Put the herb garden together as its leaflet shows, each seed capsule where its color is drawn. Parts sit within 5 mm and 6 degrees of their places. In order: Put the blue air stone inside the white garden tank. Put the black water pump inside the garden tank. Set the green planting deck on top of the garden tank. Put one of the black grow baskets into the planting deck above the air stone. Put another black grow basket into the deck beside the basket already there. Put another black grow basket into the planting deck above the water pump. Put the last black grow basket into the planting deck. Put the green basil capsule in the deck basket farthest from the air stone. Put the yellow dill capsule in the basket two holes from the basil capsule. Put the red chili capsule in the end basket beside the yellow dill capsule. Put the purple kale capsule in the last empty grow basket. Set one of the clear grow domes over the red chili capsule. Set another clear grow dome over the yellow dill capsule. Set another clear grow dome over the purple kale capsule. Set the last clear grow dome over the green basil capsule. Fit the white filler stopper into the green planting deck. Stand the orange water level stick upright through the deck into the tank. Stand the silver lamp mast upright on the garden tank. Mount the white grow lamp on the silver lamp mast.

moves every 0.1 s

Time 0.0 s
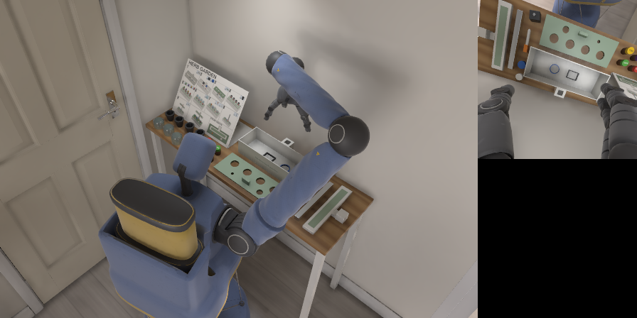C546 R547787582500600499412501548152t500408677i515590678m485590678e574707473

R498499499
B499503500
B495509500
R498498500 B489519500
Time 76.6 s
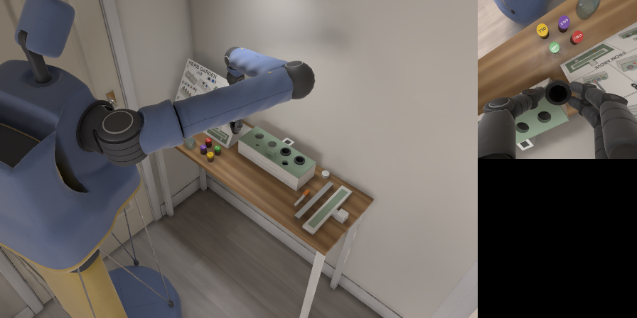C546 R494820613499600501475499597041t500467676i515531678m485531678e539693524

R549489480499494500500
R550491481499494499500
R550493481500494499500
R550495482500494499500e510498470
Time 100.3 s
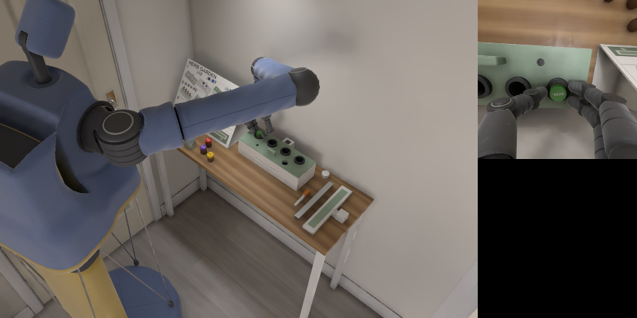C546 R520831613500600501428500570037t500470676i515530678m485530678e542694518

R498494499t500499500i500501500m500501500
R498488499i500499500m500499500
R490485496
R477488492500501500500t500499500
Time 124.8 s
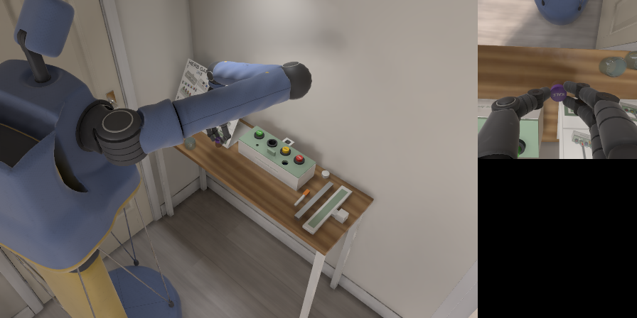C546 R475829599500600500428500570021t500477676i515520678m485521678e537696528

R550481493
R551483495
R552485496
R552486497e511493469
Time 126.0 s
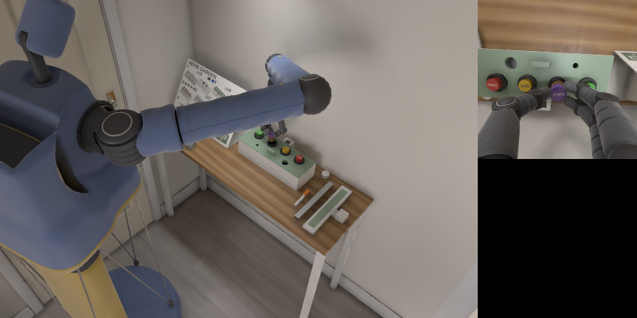C546 R534819598499600499428500570021t500477676i515520678m485521678e547688500

R504502500
R500501500
hold
hold
hold
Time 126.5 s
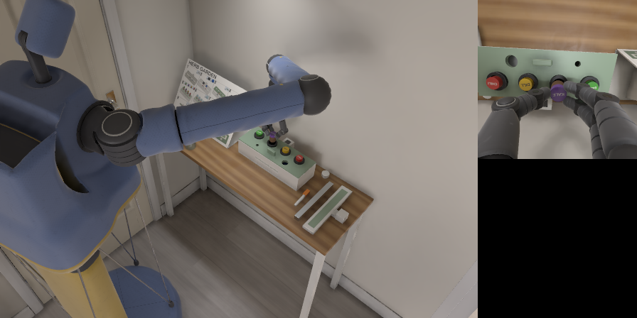C546 R535819598500600499429500570021t500477676i515520678m485521678e547689500

R499505501501500499500
R498512503
R498519502501499500500
R498520501
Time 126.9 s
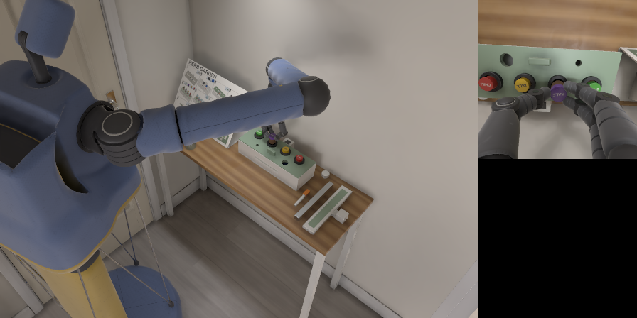C546 R535824599500600500428500570021t500477676i515520678m485521678e547691501

R499518499
R499512499e499506505
R498505500
R498500500
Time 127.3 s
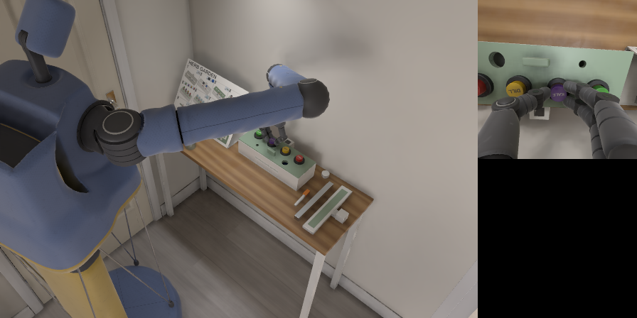C546 R535830599500600501428499569021t500477676i515520678m485521678e547694502

hold
hold
hold
Rt500504499i500497499m500498499
Rt500499500i500499500m500499500
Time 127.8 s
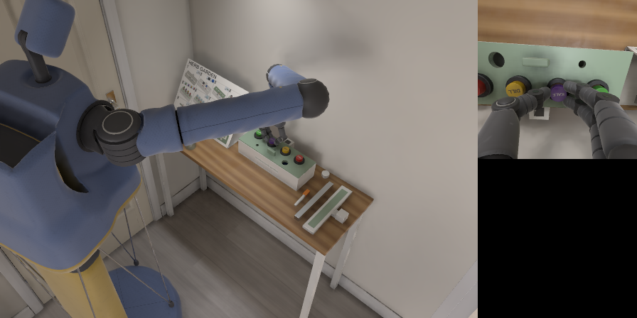C546 R535831599500600501428499569021t500477676i515520678m485521678e547694502

Rt500498500i500502500m500502500
Rt500497500i500503500m500503500
Rt500497500i500505500m500505500
Rt500496500i500508500m500505500
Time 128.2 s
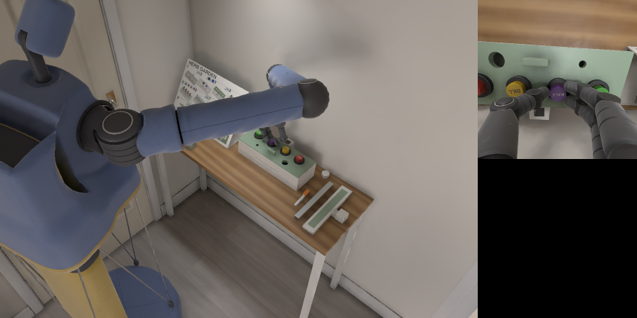C546 R535831599500600501428499569026t500474677i515522678m485524678e547694502

Rt500497500i500508500
Ri500507501
Ri500505501
Ri500501500
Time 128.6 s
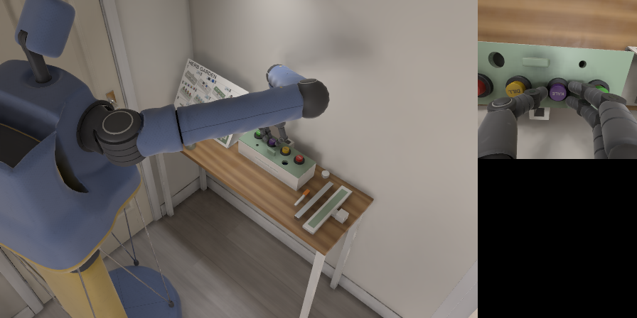C546 R535831599500600501428500569035t500471677i515530678m485527678e547694502

R498494500t500491500i500507500m500509500
R498486500500501500500t500484500i500514500m500516500
R489480501500504500500i500513500
R473478504500507500500
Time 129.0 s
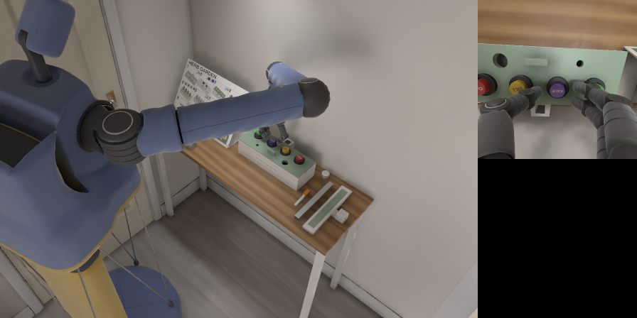C546 R533827599500600501430499571059t500458677i515540678m485539678e547692501

R458482507500509500500m500504500
R448489509499509500500e493497522
R444497509499509500500
R443501510500509500500
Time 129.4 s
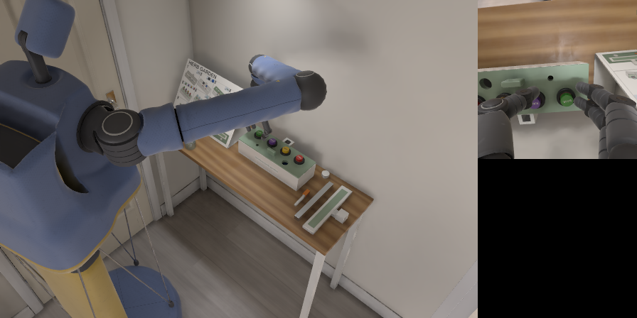C546 R514822603501600500439500580065t500455677i515543678m485543678e544691509

R444504509500509500500e491509527
R443505508500509501500e488508531
R444506509500508501500e486509533
R444508509500508501500e486511532
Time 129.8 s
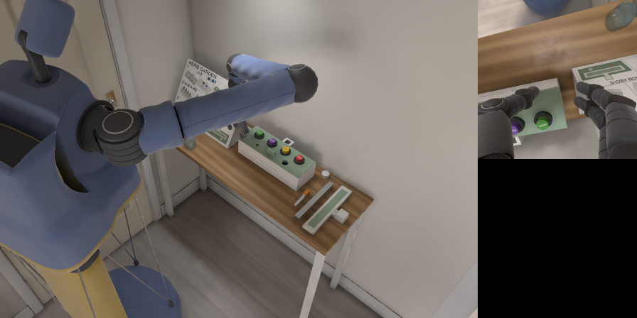C546 R491825608501600500450500587065t500455677i515543678m485543678e540694522

R444508509500509501500e484513533
R445509509500509500500e482514535
R444510509500508500500e480515536
R443510509500508501500e479515537
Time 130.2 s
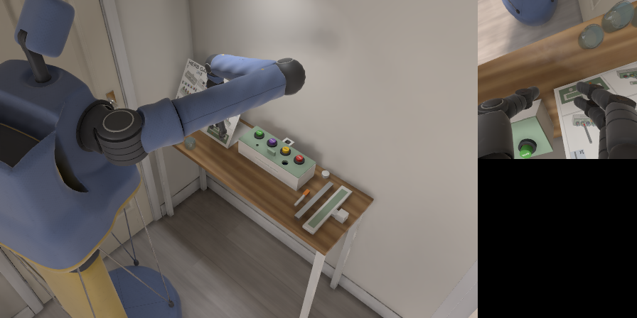C546 R468829612501600500462500592065t500455677i515543678m485543678e532698538

R445513508500509501500e477518536
R446512509500509500500e474517536
R448514508500509500500e474520533
R454514508501509500500e476520528
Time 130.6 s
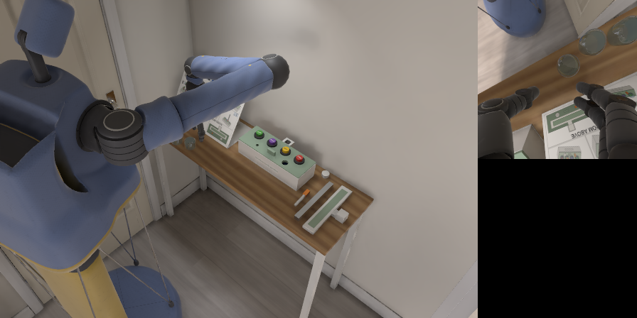C546 R446835617501600500474501597065t500455677i515543678m485543678e521705554

R465513505501507500500e482517520
R479511502500505500500e490512511
R490506501500503501500
R496503500
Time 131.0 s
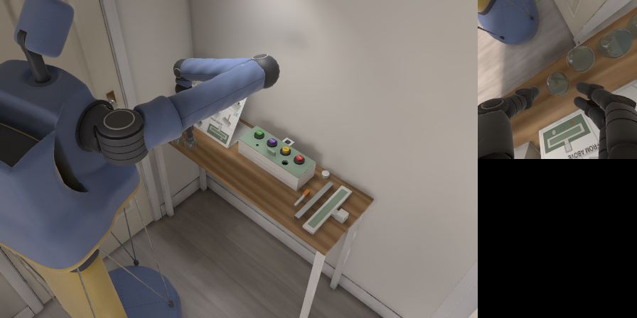C546 R436840619501600500482500598065t500455677i515543678m485543678e515710560

hold
hold
R498499500
hold
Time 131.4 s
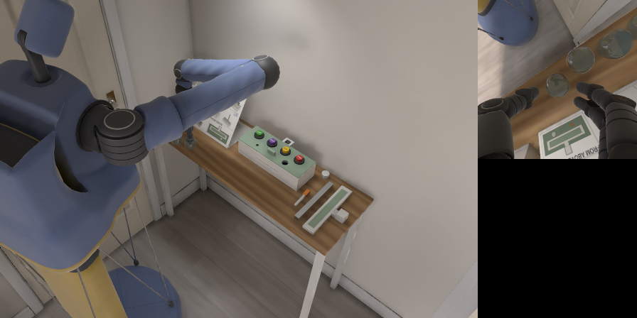C546 R435840618500600500482500598065t500455677i515543678m485543678e515711560

hold
hold
R499504500500501500500
R498509499
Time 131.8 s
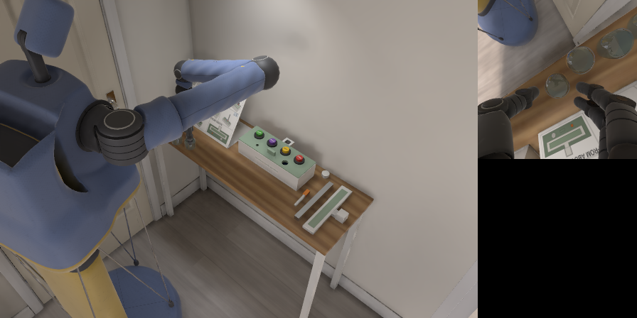C546 R435842619500600500483500599065t500455677i515543678m485543678e515711560

R498516499
R499518500t500504500i500496500m500496500
R499517499t500505500i500495500m500495500
R499512499t500505500i500495500
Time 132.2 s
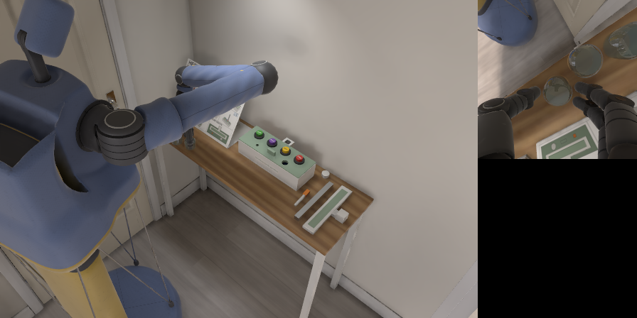C546 R435849618500600500483500599059t500459677i515540678m485540678e514716561

R499506500t500505500i500495500m500495500
Rt500505500i500495500m500495500
Rt500505500i500495500m500495500
Rt500505500i500495500m500495500
R499499499t500501500i500499500m500499500
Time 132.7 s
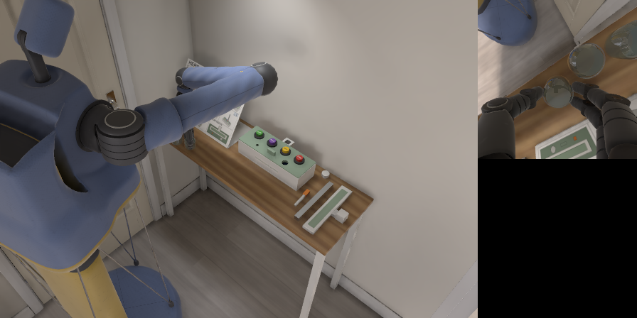C546 R435850619500600500483500599050t500463677i515535678m485536678e514718561

Rt500503499i500498499m500498499
R499498499t500507498i500496499m500496499
R500492499t500509498i500494499m500494499e501493500
R503484498500499499500i500494499
R517478493500496499500i500493499m500493499
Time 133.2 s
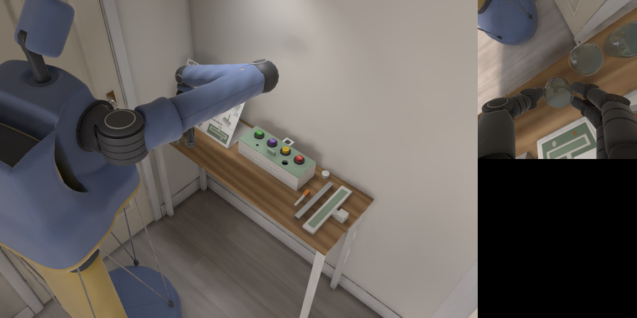C546 R437846618501600500482500598048t500465676i515535678m485535678e515715561

R532475488500494500500
R543474484500493500500e532478464
R548475483500493500500e531476462
R549477482500493500500
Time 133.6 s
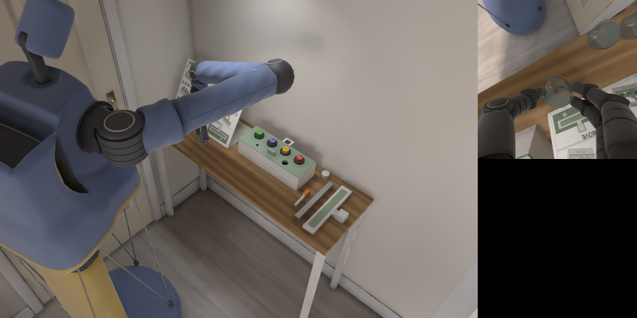C546 R455837611500600501472499596047t500465676i515534678m485535678e526705547

R549478482499493500500
R550477482499493500500e526482457
R550479481499493499500e524482457
R551479481500493499500e523484454
